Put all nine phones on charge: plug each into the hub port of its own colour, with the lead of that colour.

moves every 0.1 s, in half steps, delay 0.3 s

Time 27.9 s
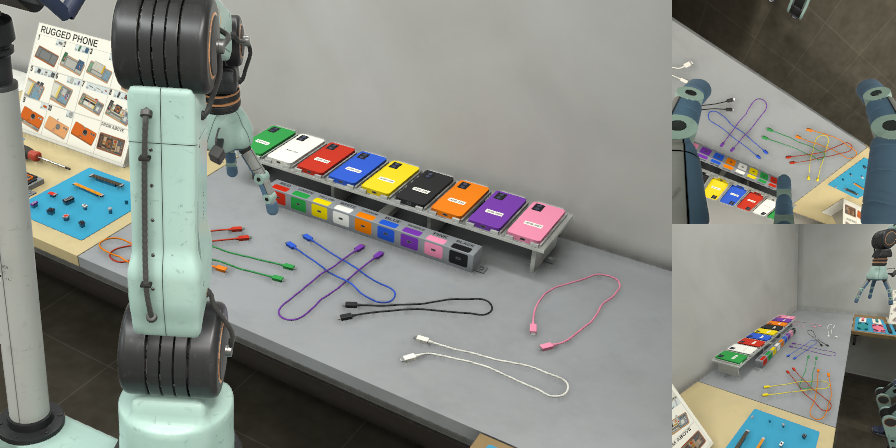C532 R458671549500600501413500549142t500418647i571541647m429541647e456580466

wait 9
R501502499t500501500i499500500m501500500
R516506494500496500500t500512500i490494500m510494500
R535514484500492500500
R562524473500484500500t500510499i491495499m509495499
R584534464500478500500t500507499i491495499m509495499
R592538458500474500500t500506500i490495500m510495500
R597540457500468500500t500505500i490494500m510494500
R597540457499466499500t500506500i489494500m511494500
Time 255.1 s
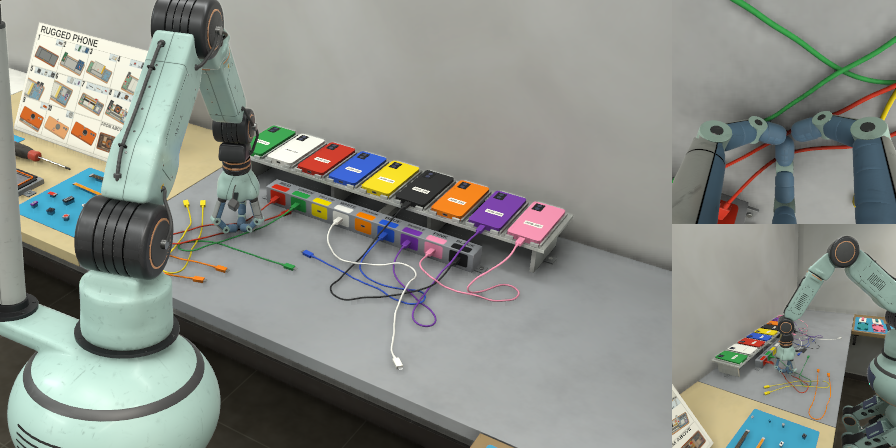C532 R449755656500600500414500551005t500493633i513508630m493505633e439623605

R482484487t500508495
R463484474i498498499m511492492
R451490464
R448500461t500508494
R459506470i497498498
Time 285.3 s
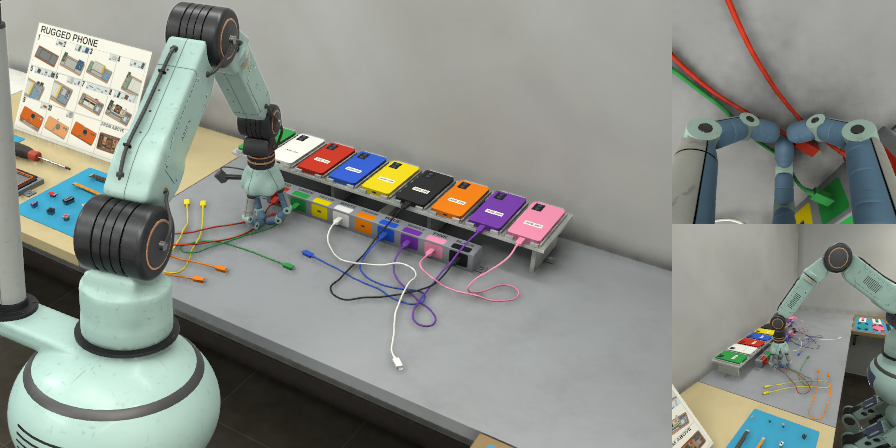C532 R462755662500600500558500582007t500486631i509506633m492505633e444628606

Rt500503500i495497496m505497496
Rt500502500
hold
hold
R500502500
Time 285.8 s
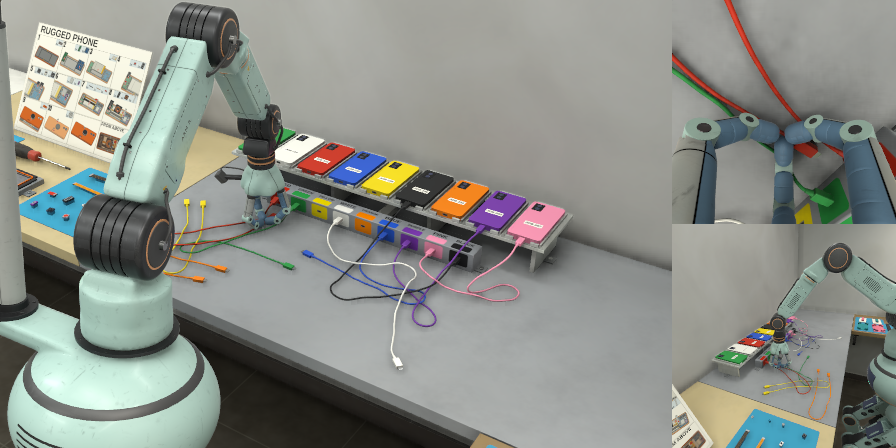C532 R462755662500600500558500582005t500487631i508505632m493504632e445628607

R500496500
R500488500
R499482499
R499476499t500501500i495498497m505499497
R500470500
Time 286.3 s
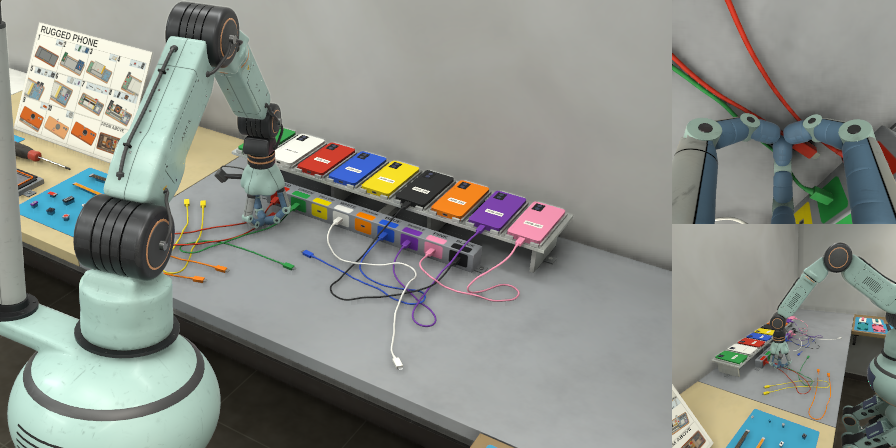C532 R462755662500600500558500582004t500487631i508504632m493503632e444628606

R501476501
R500488500t500501500
hold
hold
hold
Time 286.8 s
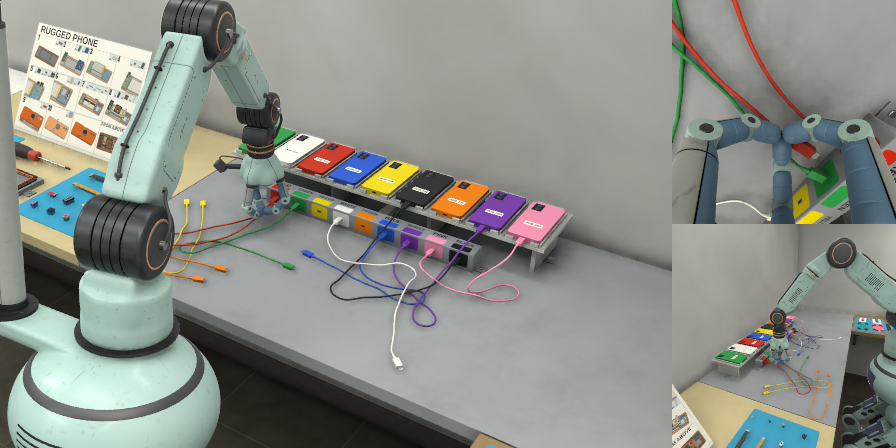C532 R462749662500600500558500582003t500488631i508503632m493502632e444624604

R514494503499498501500m506499497
R529484508497496503500
R545462513494494503500
R554442518493492504500t500502499i494498497
R556442525491488505500
R554454532490488507500
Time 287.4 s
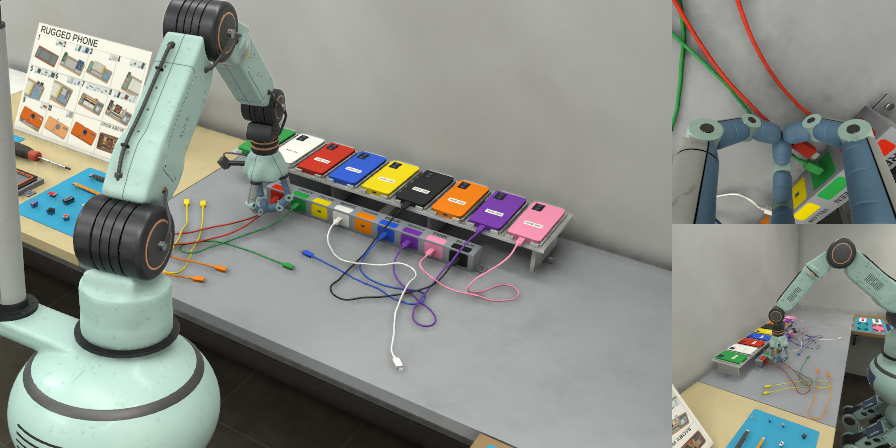C532 R464747663499600499557501582003t500488631i508503632m493502632e445624603

R538480530491490505500t500501500
R522500524496494504500
R507506513
R501502504
hold
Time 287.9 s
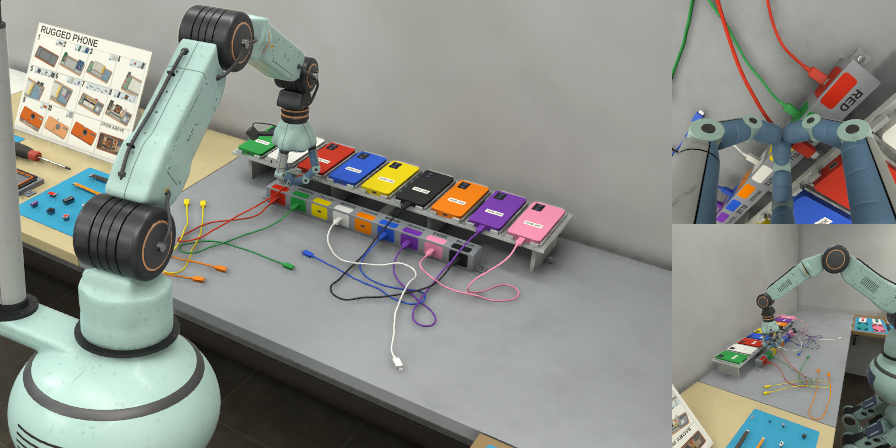C532 R478734669495599490548511587002t500489631i508503632m493502632e451630605

hold
R504500507503500497500
R508498514504500496500
R508500512
R505504506
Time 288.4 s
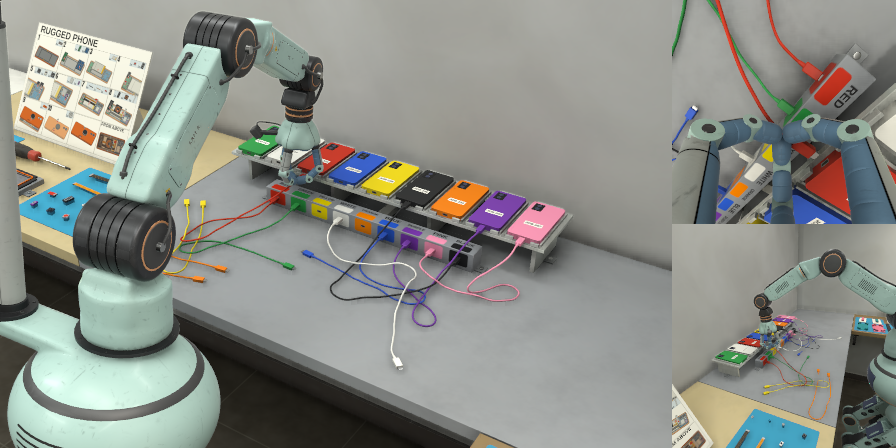C532 R479735671494599490547512587002t500489631i508503633m493502632e452632607

R506504503
R506502503
R504500504
R504498507
R504496507i494499497
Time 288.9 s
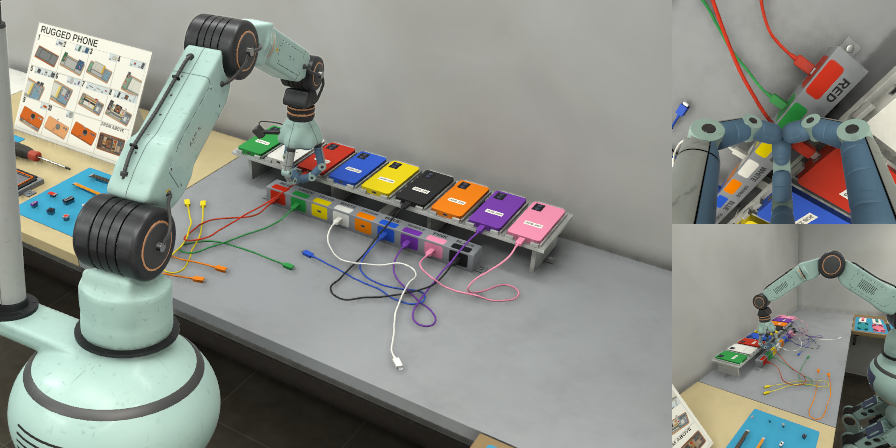C532 R481735673496600492547509588002t500489631i508503632m493501632e452633607

R505496509t500502499
hold
R505498506m507501497
hold
hold
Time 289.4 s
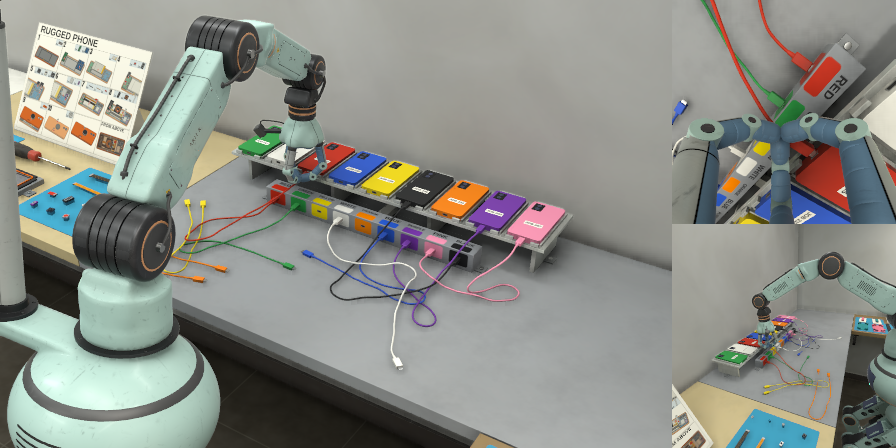C532 R482735674496600492547510588002t500488632i508501632m493500632e452635608

R505498509
R505496512
R507496513
R508498514t500504498i493501497
R508500514
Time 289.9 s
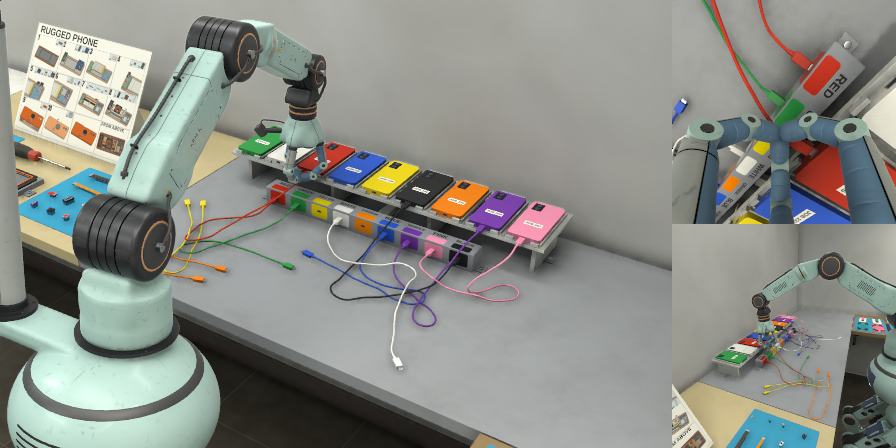C532 R482734674496600491547510588002t500487632i508500633m493499633e453635608

R508500514m507502497
R511498515
R511498515
Rt500505497
Rt500506497
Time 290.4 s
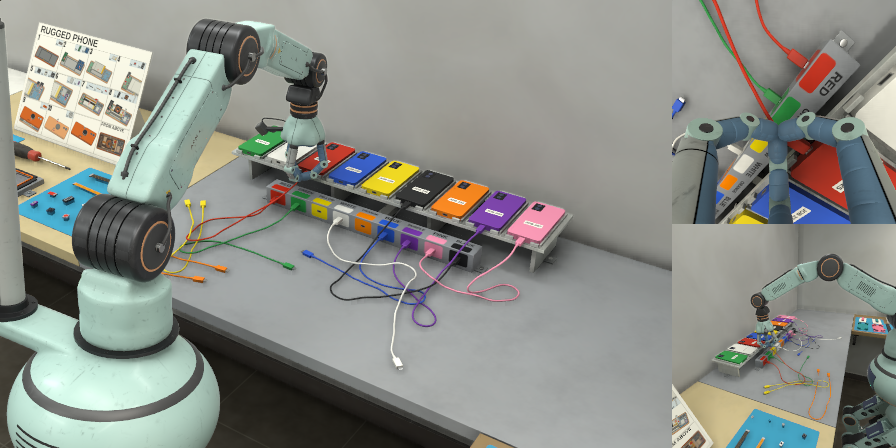C532 R482734675495600491547510588004t500486633i507498633m493497632e453636609

hold
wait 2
R503498503
R499498496i493502496m507502496
R499500496t500504498i497501497m504503497
Rt500500499i501504499m498505499
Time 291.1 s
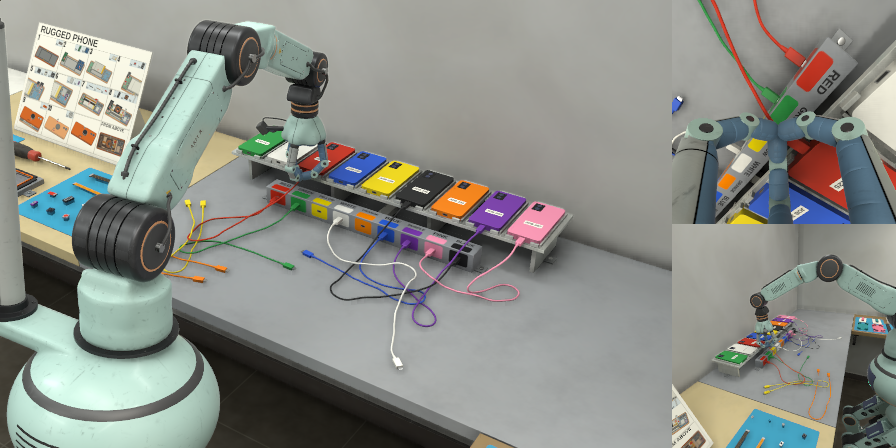C532 R483734676496600491547510588004t500486633i508498633m493497633e453637609

R500500500t500498500i505506500m494507500
Ri505506500m494507500
Rt500498500i505507500m495507500
Rt500499500m497506500
Ri502506501m499503501
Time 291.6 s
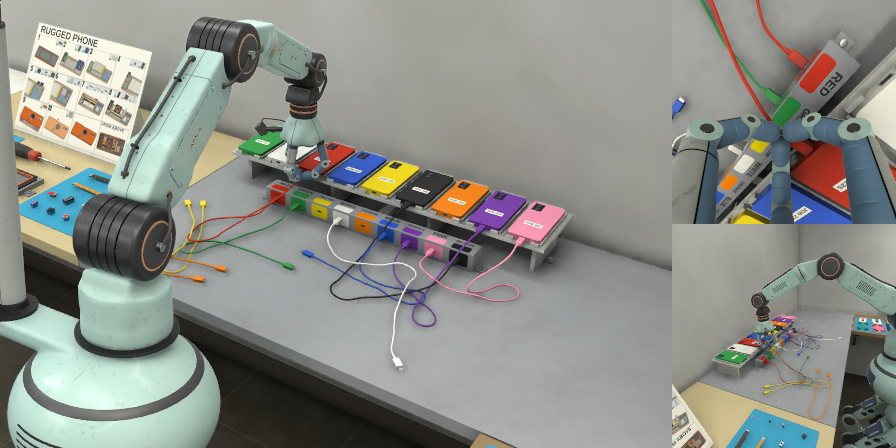C532 R482734675496600492547509588007t500487632i510503632m490502632e453635608

R500500500m501500501
Ri499501500
Ri499498500m501499500
Ri498497500
hold
Ri498498500
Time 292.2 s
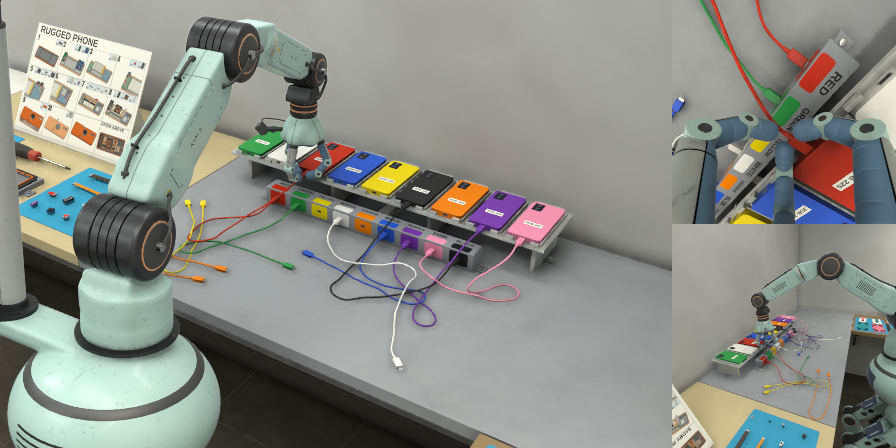C532 R482734675496600492547509588015t500485633i514509633m487508633e453635608

hold
Ri498498499m501500499
R500494500
R496488498
R471496492503504497500m502500499
R443512485509508495500i500500499m501500499
R438528483510512493500i501501500
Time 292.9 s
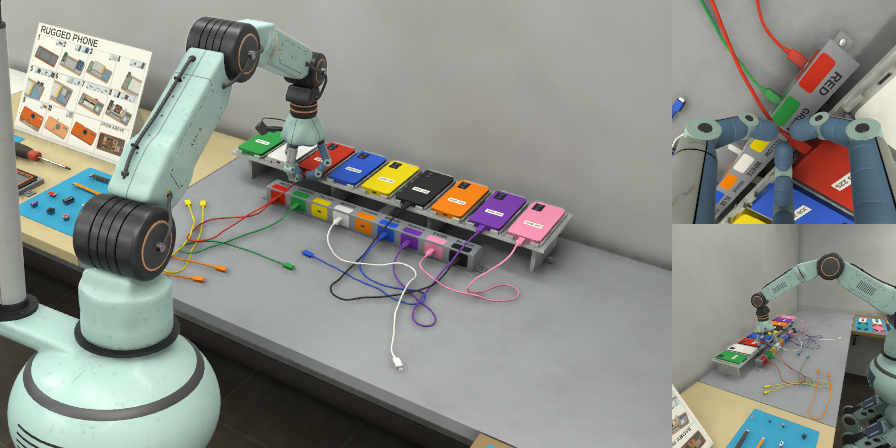C532 R482734675496600492547509588014t500485633i513508633m487507633e452635608

R448538485510512493500m499500501
R472526490
R490510498503502500500
R500502500
hold
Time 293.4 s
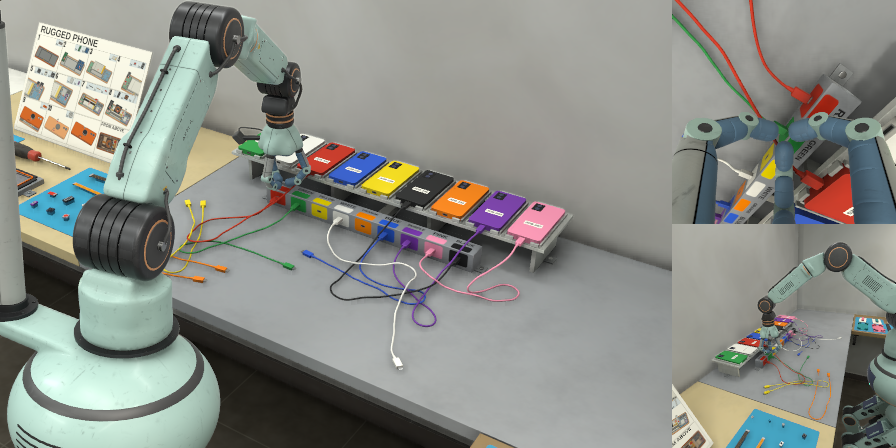C532 R470738672500600499554501584013t500485633i512507632m487508632e446627605

hold
R496506501
R489514502
R481526503m501501500
R476534503
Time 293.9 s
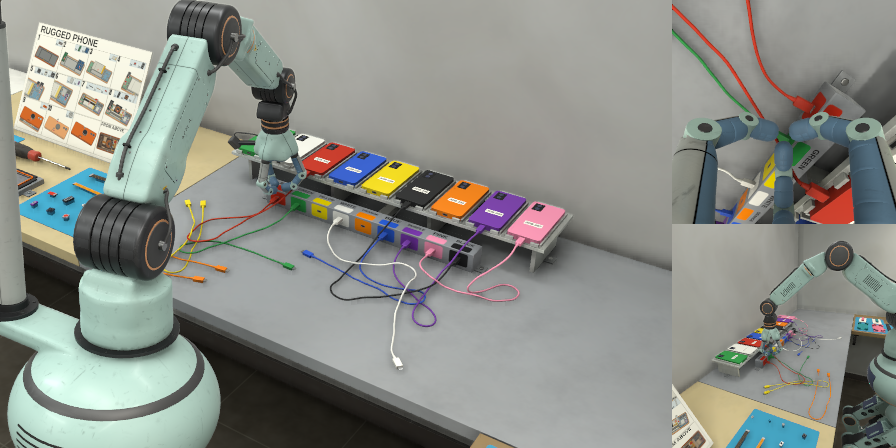C532 R469739672500600500555500584014t500485633i513507632m487507633e446626605

R480538502
R486536502499500501500
R493528501
R497520500
Rm500499499
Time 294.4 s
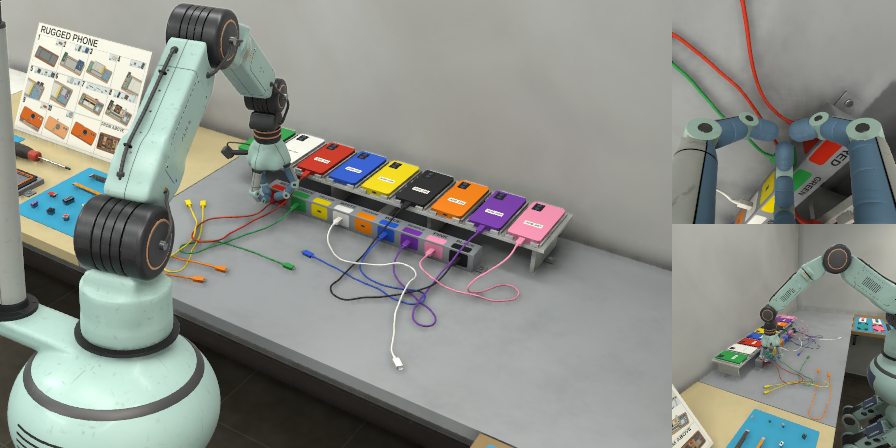C532 R464746673500600500555500583014t500485633i513507632m487508633e444629608

hold
Rt500505500i496498500m504497500
hold
Rt500505500i496498500
Rt500505500i495498500m505497500
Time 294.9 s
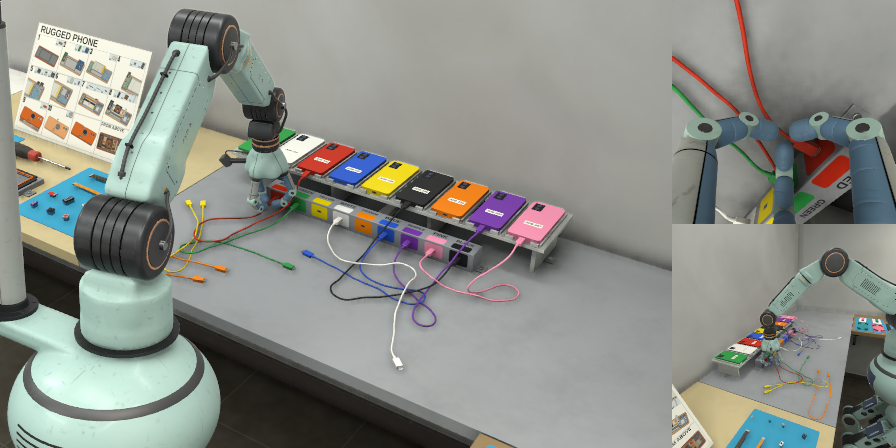C532 R463751673500600500555500583013t500485633i513507632m487507632e444632609

Rt500506499i496498500m505497500
Rt500506499i495497500m505497500
Rt500504497i496497497m504498497
Rt500506496i493496495m507496495
hold
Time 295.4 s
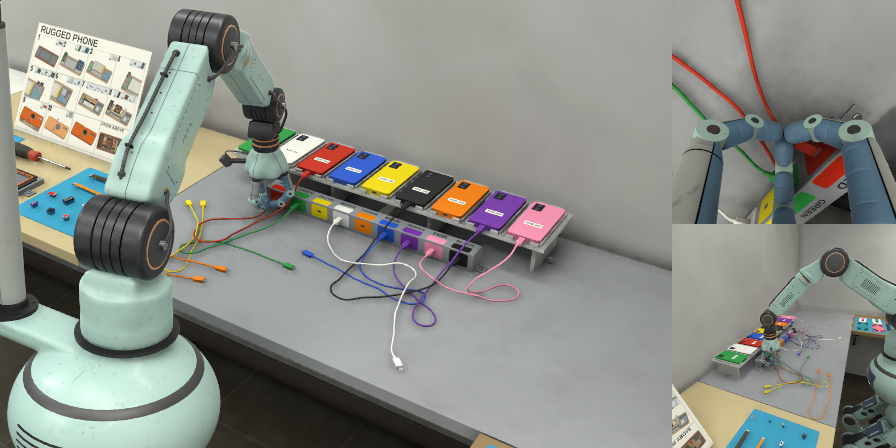C532 R463751673500600500555500583002t500491634i508505634m492504634e444632609

hold
Ri493497495
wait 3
R503496503
R504492504
R504494507
R504496507
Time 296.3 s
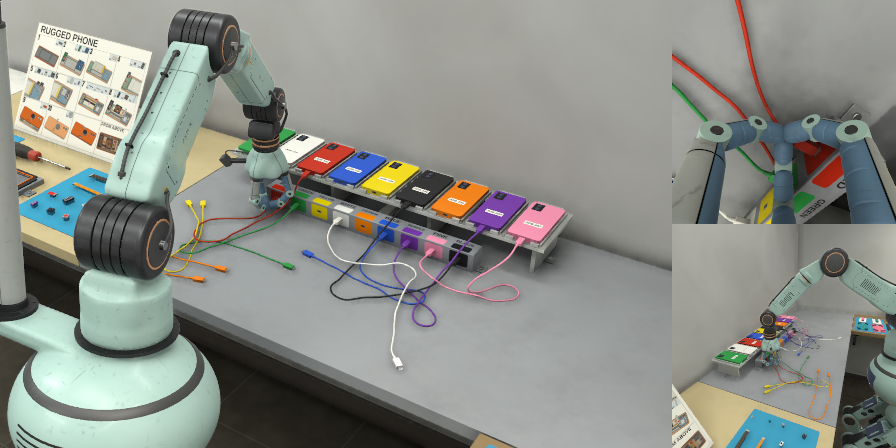C532 R463751673500600500555500583000t500493634i507504634m493504634e444632609

R504498507
R505498509
hold
hold
hold
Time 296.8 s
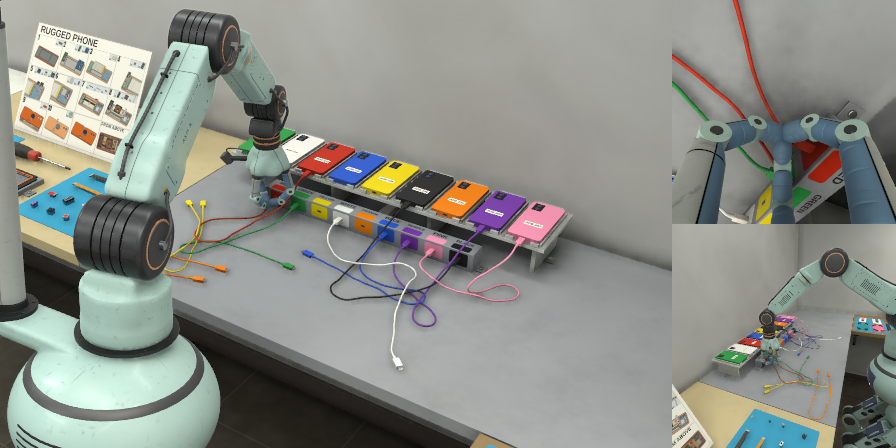C532 R464750674500600499555501583000t500492634i507502634m493502634e445632609

R501500501
R500500497
R500500497t500503497i496500497m504500497
Rt500498497i501503498m499503498
Rt500494499i504504499m495505499
Rt500494499i505505499m495505499
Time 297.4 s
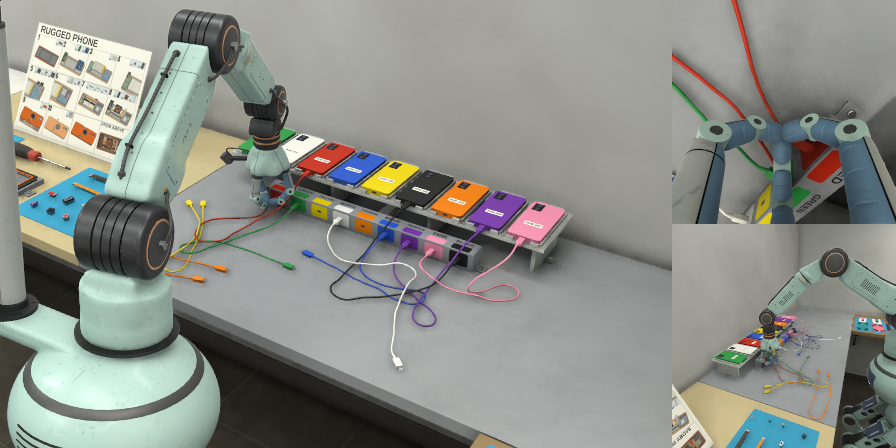C532 R464750674500600500555501583000t500492634i507502633m493502633e445632609

Rt500494500i505504500m495504500
Rt500498500i504504501m496503501
hold
hold
hold
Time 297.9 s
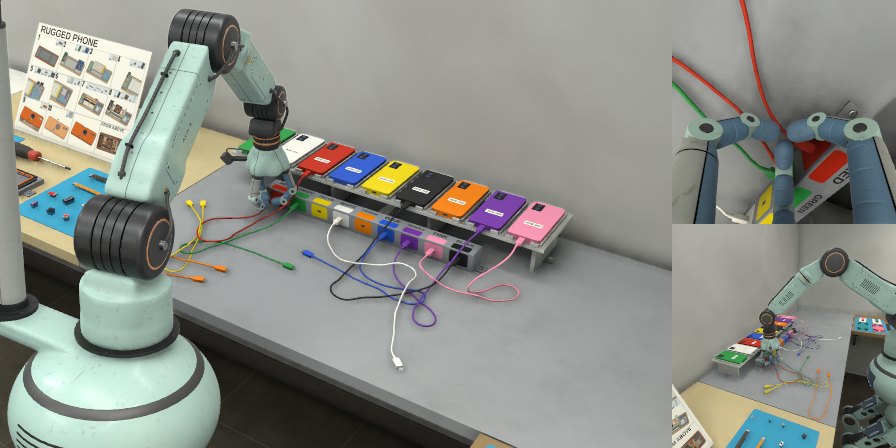C532 R464750673500600500555501583010t500487633i511506632m489506632e445632609

R500492500i500501500
R499484499i499500500
R492472497500494500500
R483458496500484500500i498498500m500501500
R469432493500470500500
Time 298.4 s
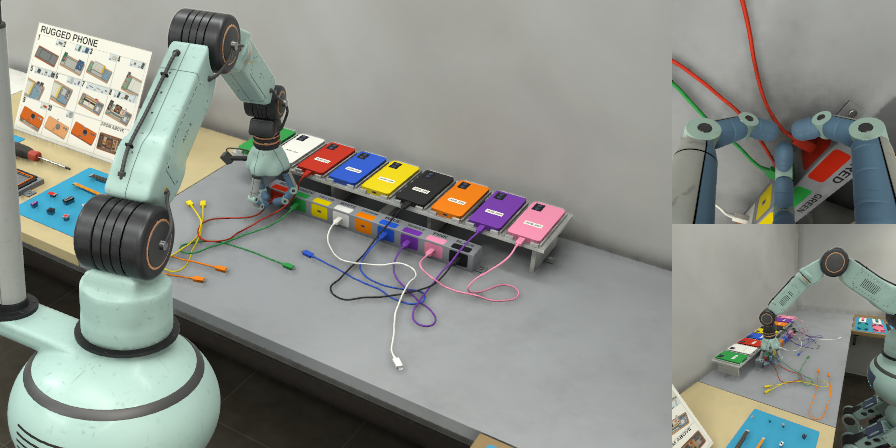C532 R464749673500600500555500583015t500485633i514509633m486508633e445631609

R449412492500458500500t500499500i501500500m499501500
R425424504500446500500m499500500
R404452517499438501500
R397490530499438501500m500499500
R395520534500436500500
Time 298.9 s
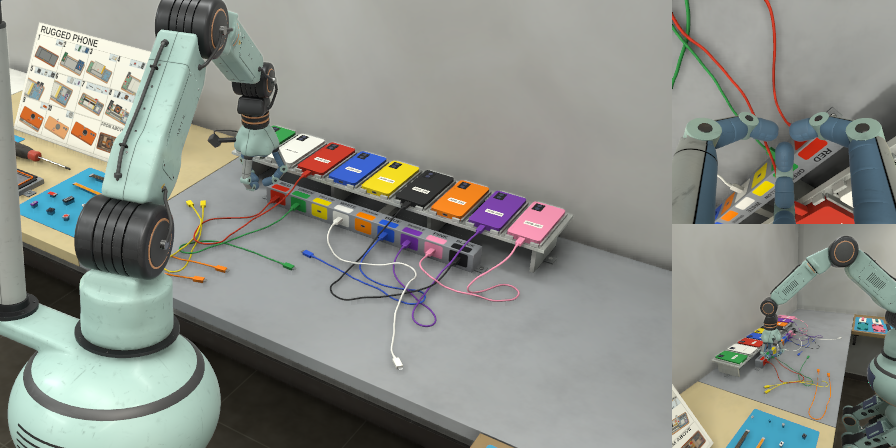C532 R457734672500600500536500593014t500485633i513507633m486509633e440621603

R410550526500438500500
R430564516500444500500
R453556508500458503500
R473536503500474503500
R490516501501488501500
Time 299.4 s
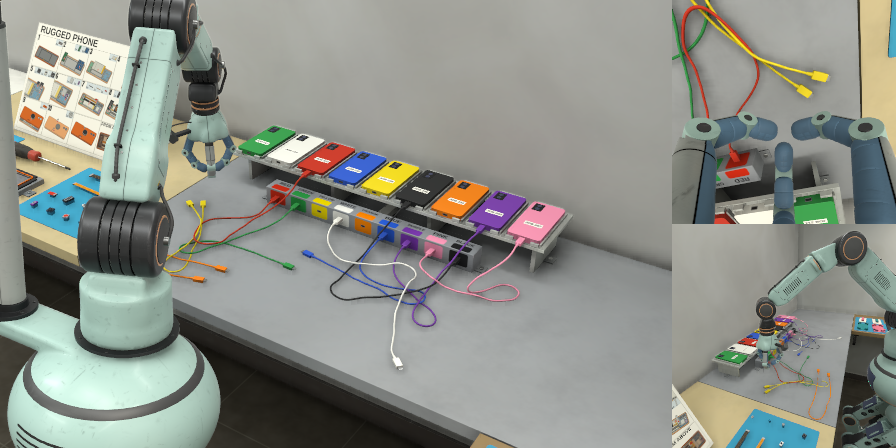C532 R430733679501600500477501597016t500484633i514508633m486508633e428623606

hold
R500500500
hold
R499502501t500497500i502501500m498502500
R494510503497502497500
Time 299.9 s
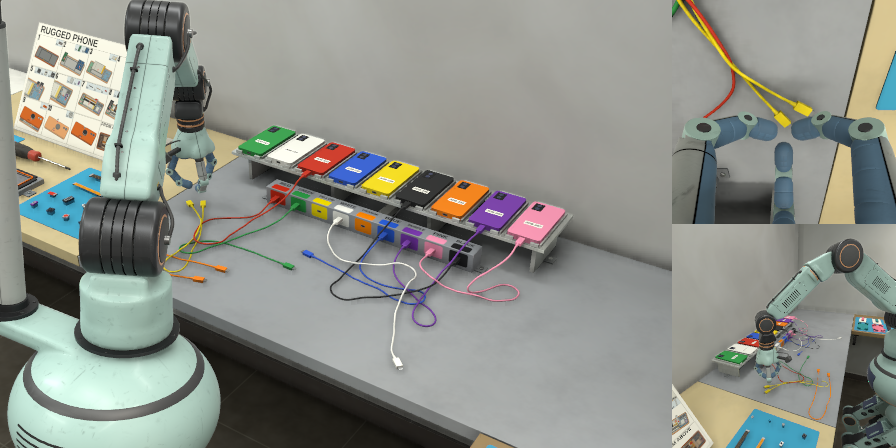C532 R423742680500600500455500590016t500484633i514508633m486508633e425627610

R488522505493502495500t500497500
R481536509489500494500
R477546510485500492500
R484542506486502494500
R494534503490502495500
R499526501
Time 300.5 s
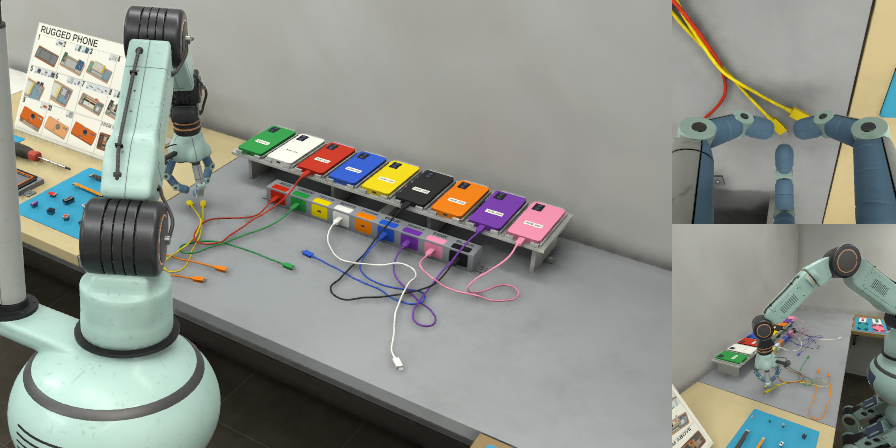C532 R420747681503600495456506590021t500481633i516509633m484510633e423633614

R500518500
R500510500
hold
Rt500505501i496498500m504497500
hold
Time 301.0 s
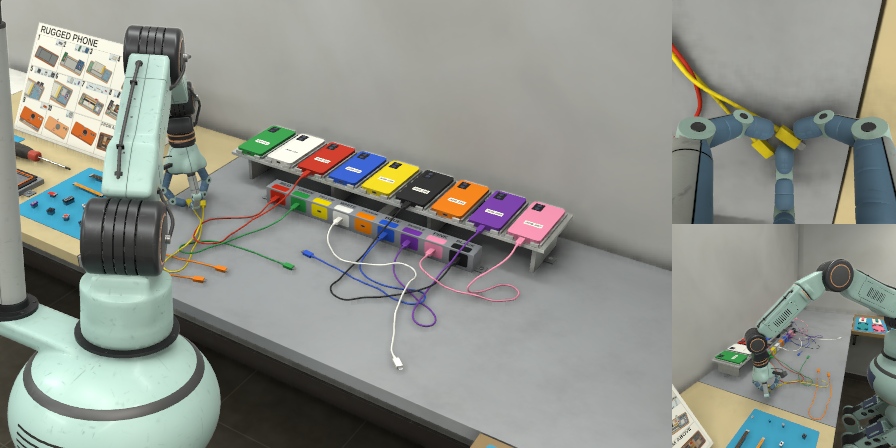C532 R418755682506599487458514590021t500481632i516509633m484510632e420642620

Ri496498500
Ri501500500m504498500
Rt500503501m501500500
hold
Rt500504501m499500500
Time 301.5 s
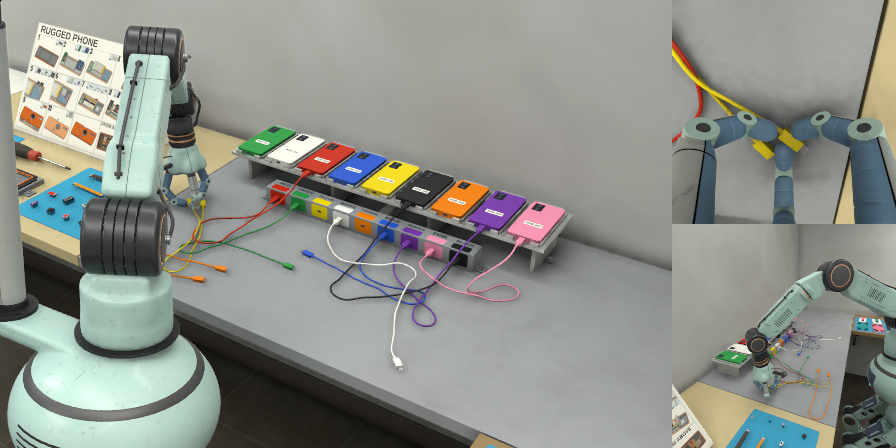C532 R418755682506599487458514590015t500484632i514508633m487507633e420642620

hold
Rt500504501
Rt500499500i498499498m502499498
Rt500501499i495497497m506497497
Rt500503498i492496495m508496495
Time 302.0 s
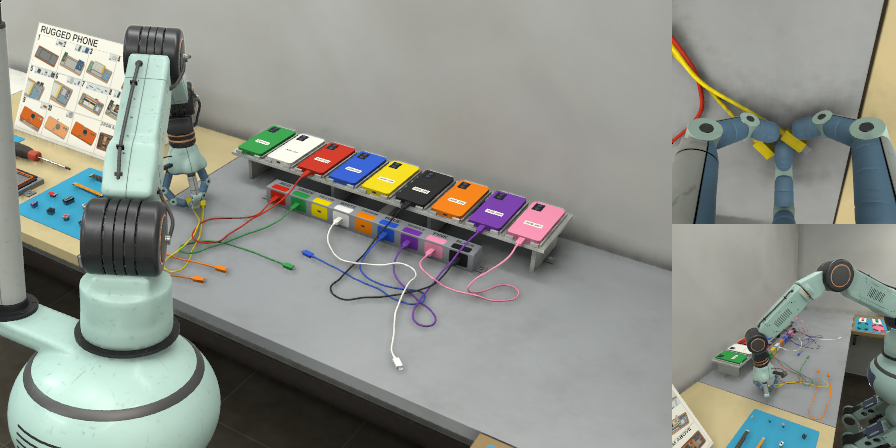C532 R418755682506599487458514590014t500487632i515508633m487507633e420642620

hold
Ri493497496
R497504500500498500500m507497496
R487500507500492500500
R475498515500486500500
